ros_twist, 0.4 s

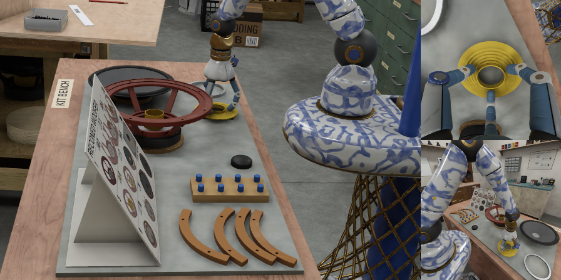R 384 -196 36, 0 1 -100, -39 92 1, 64, tips 0 -40 146, 34 20 146, -35 20 146. Base. Camera 660 1609 796, -13 -89 -43, -99 11 7

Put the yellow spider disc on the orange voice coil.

twist: {linear: {x: 0.000, y: 0.000, z: 0.000}, angular: {x: 0.00, y: 0.00, z: 0.00}}
gripper: {position: 0.047}
thumb: {thumb_x: 0.000, thumb_y: 0.020, thumb_z: -0.004}
index: {index_x: -0.023, index_y: -0.013, index_z: -0.006}
middle: {middle_x: 0.021, middle_y: -0.014, middle_z: -0.005}
cmd_vel: {linear: {x: 0.000, y: 0.000}, angular: {z: 0.000}}
